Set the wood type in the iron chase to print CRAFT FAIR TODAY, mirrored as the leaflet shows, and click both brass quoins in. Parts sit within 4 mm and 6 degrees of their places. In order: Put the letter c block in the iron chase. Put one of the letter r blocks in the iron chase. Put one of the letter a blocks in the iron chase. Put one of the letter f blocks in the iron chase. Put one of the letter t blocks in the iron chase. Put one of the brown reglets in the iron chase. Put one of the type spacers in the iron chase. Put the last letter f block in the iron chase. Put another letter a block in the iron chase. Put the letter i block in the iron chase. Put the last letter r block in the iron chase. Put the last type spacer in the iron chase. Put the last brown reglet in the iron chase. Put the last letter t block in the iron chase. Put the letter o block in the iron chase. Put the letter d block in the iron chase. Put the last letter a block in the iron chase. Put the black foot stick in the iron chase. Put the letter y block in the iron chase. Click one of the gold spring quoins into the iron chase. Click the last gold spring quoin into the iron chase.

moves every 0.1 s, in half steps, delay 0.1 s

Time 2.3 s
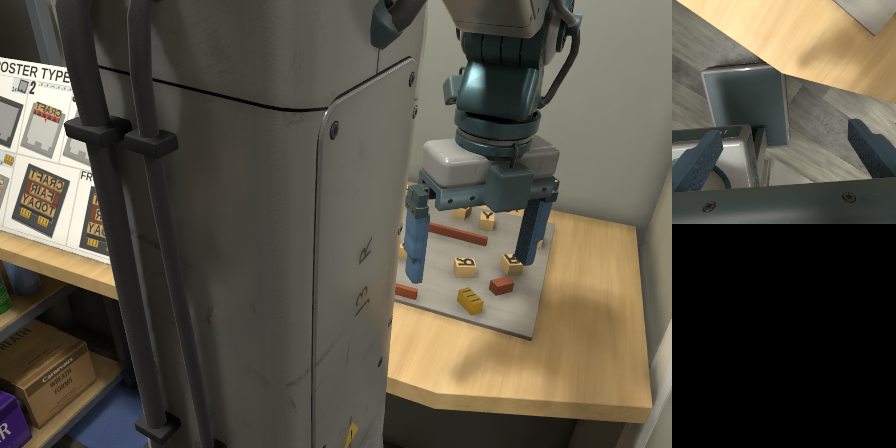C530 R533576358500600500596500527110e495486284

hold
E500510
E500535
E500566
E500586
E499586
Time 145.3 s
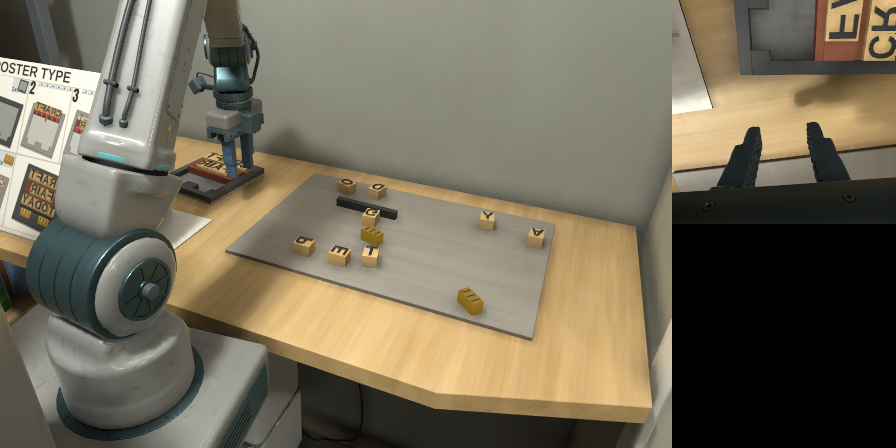C530 R456609479500600500545500589039e462500406

R595500414500490500500
R593500415497488499500
R595502415497488499500
R595504415500490500500
R595506414500490500500
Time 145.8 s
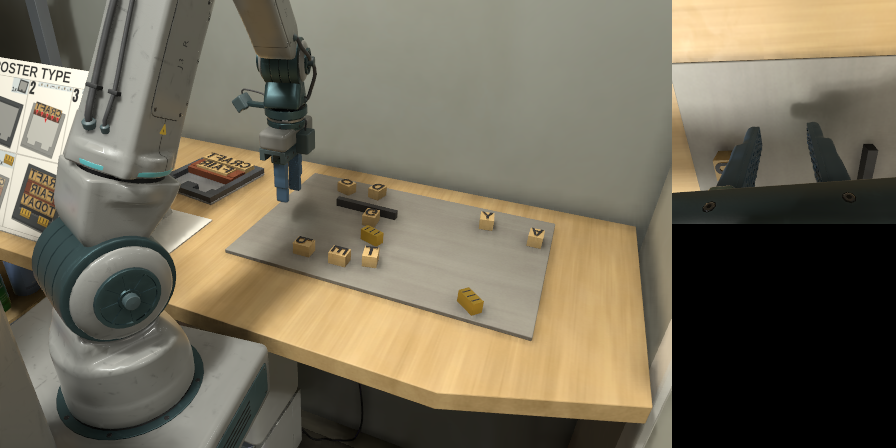C530 R482609457500600500535500593039e467494390

R595508414500490500500
R592510417497490499500
R586512423497490499500
R571512437500492500500
R554512453500494500500
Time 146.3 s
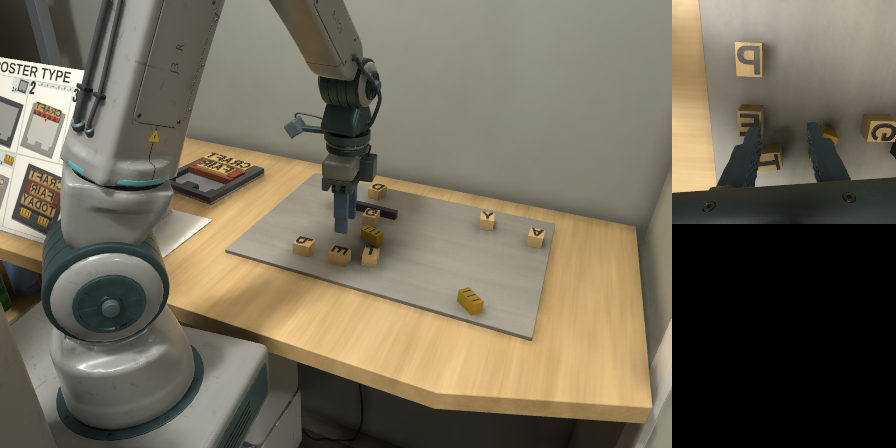C530 R506611436500600500527500596039e472493380

R532508471
R516504487
R506502494
hold
hold
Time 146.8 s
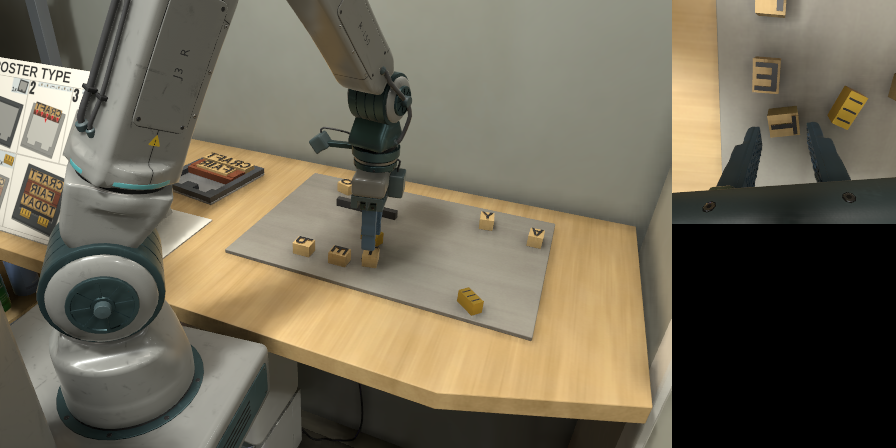C530 R514613429500600500524500597039e475494378

hold
R498508501500498500500
R499516503500494500500
R501522502
R500524500
R500520500500498500500
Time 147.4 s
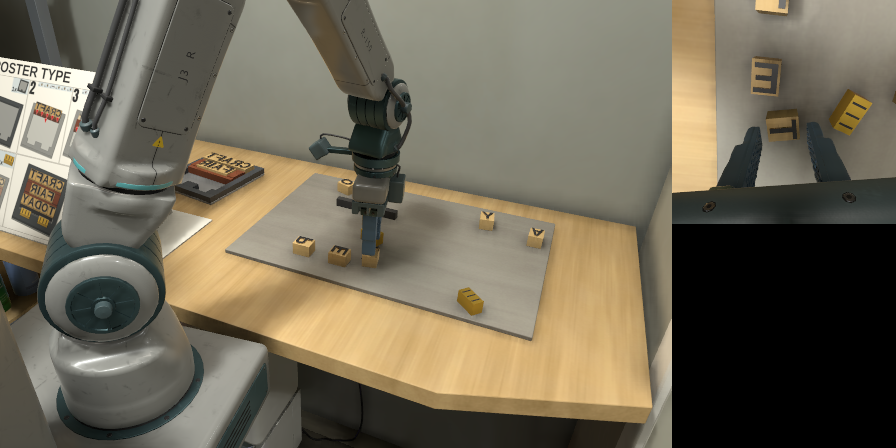C530 R514616429500600500522500598039e477495379

R500514500
R500508500
hold
hold
R500498500500500500495
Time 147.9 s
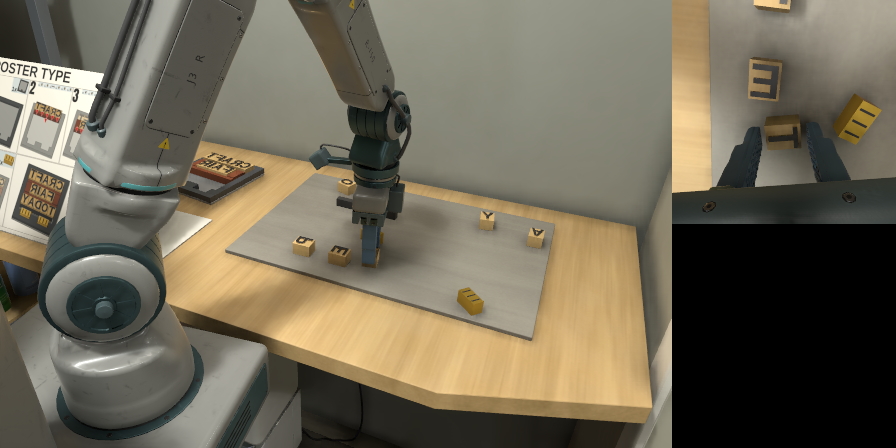C530 R514619429500600500521500598039e479496380

R500500500
hold
R500502500500500500492
R500500500
hold
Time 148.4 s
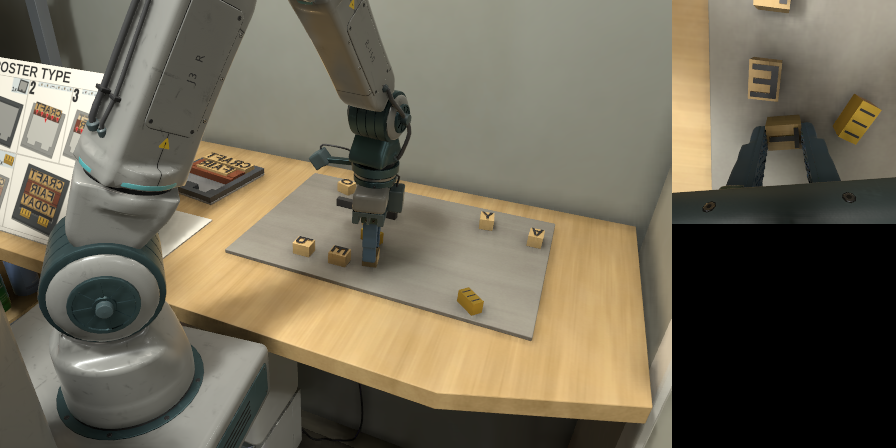C530 R514620429500600500521500598029e479496380

hold
R500492500500500500495
R500484500
R500470500
R498462501
R492456506500502500500
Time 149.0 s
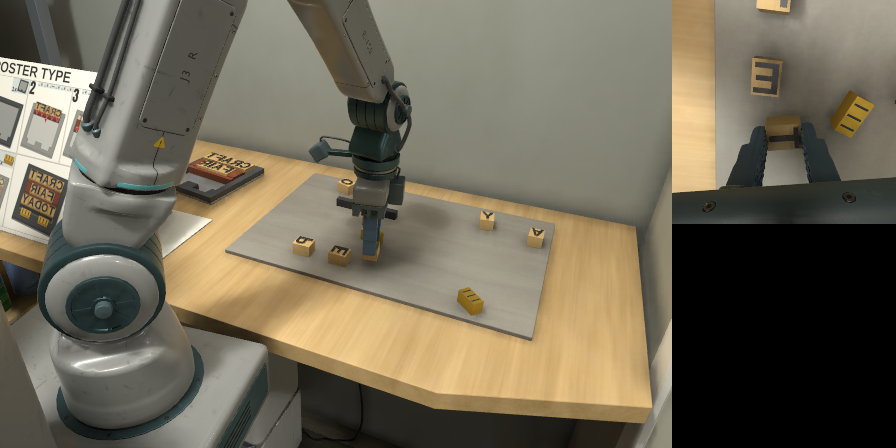C530 R514615429500600500521500598029e477495379

R485458515
R467466531500504500500
R447478546500508500500
R427488564500510500500
R414496577500512500500
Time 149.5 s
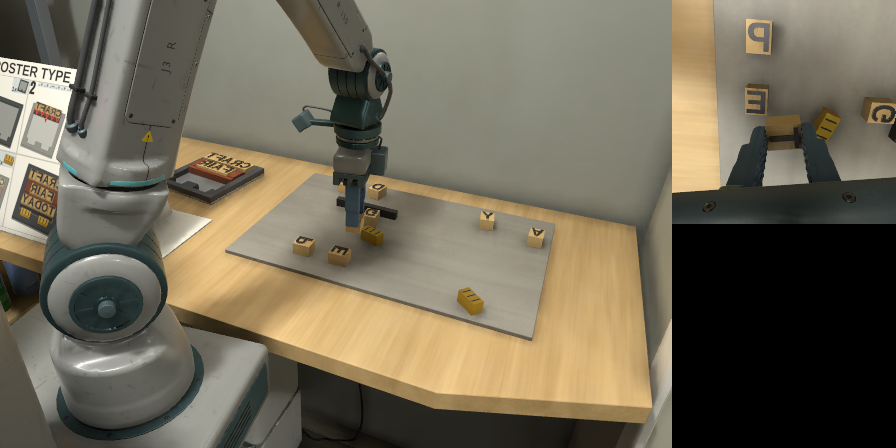C530 R506607436500600500525500597029e469492378

R405500585500512500500
R404502587501514502500
R404500587501514502500
R404500587500514500500
R403502586502512499500
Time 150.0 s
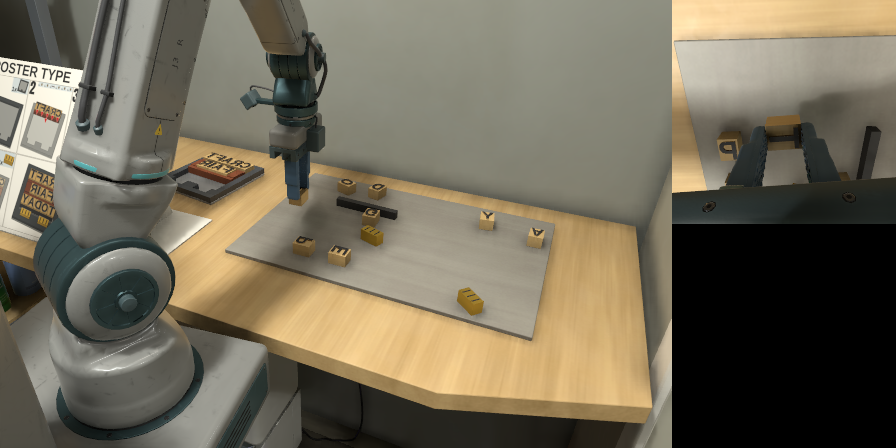C530 R481606458500600500536501593029e466493388

R403506586502512499500
R404510587501514502500e494528566
R404512587501514502500e493532572
R406516584503512501500
R412516578502510499500
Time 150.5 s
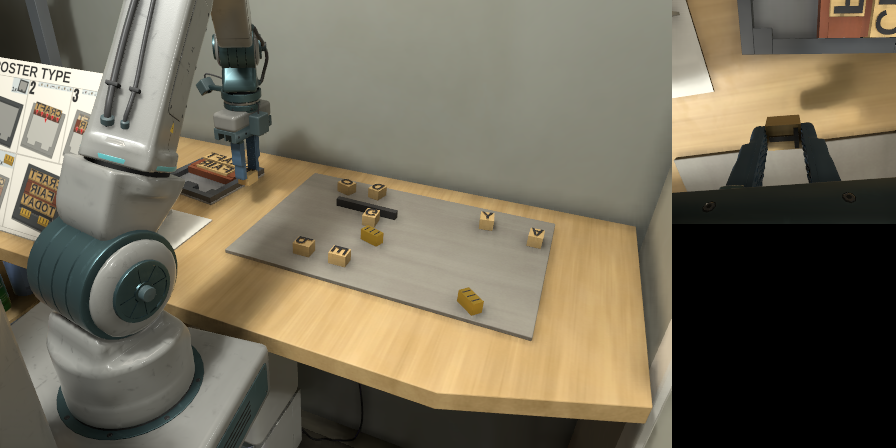C530 R455609480500600500547500588029e463500405

R427516564500510500500
R447514549500508500500
R468510529
R483508516503502501500
hold
